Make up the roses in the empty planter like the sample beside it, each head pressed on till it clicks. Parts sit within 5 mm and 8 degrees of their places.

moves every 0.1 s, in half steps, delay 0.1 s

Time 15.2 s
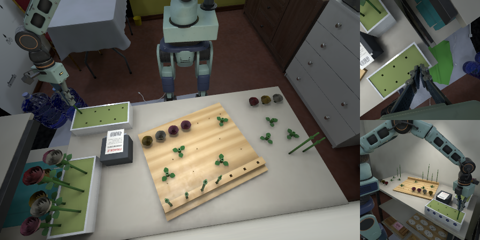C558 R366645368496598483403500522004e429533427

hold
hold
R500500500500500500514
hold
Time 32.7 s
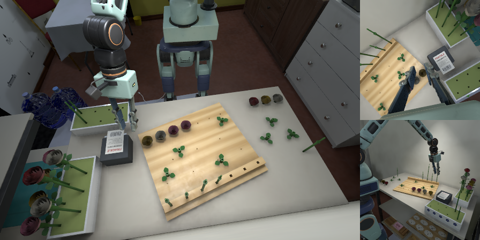C558 R453619320495595469401500515030e479506412

R597508457
R599508456
R595508456
R595508456499502498500
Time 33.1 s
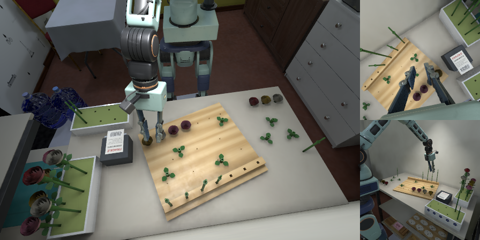C558 R474621311495595470401500516030e491509405

R595508457
R595508457
R597508457
R595510456500502500500
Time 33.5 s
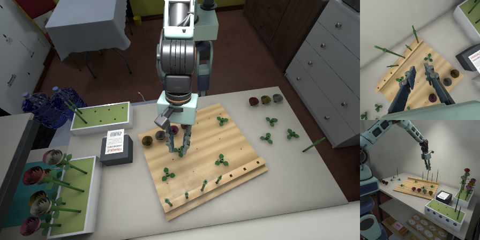C558 R495622301495595470401500517030e501515399

R597514455
R595518456
R588524460
R577534466
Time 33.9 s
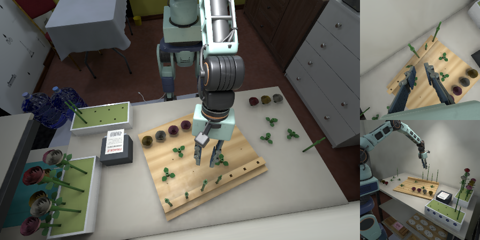C558 R516625291495595471402500518030e513526392

R553542476497500499500
R523544488
R505532496
hold
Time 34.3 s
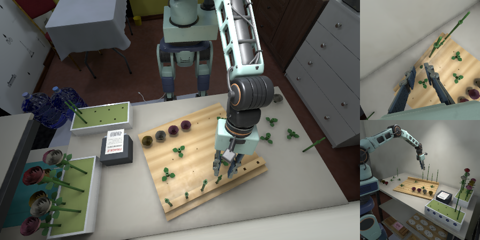C558 R528634286495595470402500518030e519537388

R501502502
hold
hold
hold
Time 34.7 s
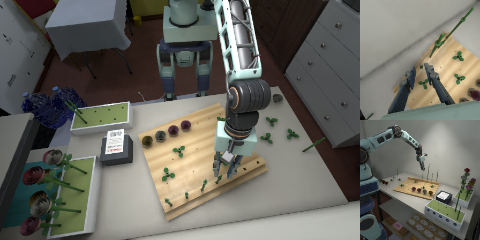C558 R528636286495595470402501518030e519537388

R499526498
R499550498
R499554498
R500538500
